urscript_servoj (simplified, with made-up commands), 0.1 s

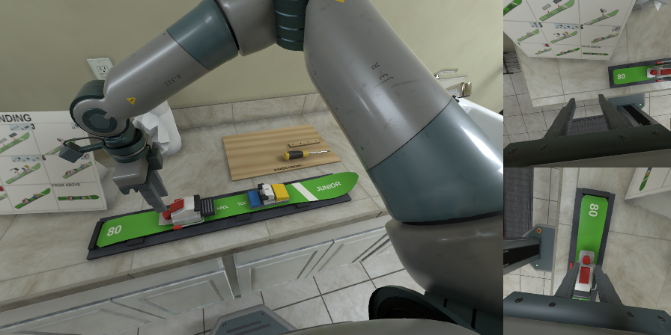R joints 118 -5 -110 101 -64 65 5, 454 148 115, 0 0 -100, 100 1 0, 38. L joints 149 74 -122 111 -67 107 37, 440 483 282, 0 0 -100, 1 -100 0, 56. Torso joints 711. Base. Head -14 46. Camera 133 -15 523, 67 -16 -72, -23 -97 0
right: servoj([2.0632, -0.0937, -1.9130, 1.7567, -1.1199, 1.1365, 0.0880])
right: rq_move(180)
left: servoj([2.5986, 1.2836, -2.1379, 1.9340, -1.1711, 1.8754, 0.6412])
left: rq_move(144)
set_torso([0.711])
set_base([0.000, 0.000, 0.0000])
set_head([-0.2367, 0.8030])

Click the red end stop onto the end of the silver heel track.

right: servoj([2.1262, 0.0031, -1.8617, 1.7822, -1.0537, 1.2148, 0.0249])
left: servoj([2.5986, 1.2821, -2.1376, 1.9328, -1.1705, 1.8755, 0.6411])
set_base([0.000, 0.000, 0.0003])
set_head([-0.2357, 0.8000])
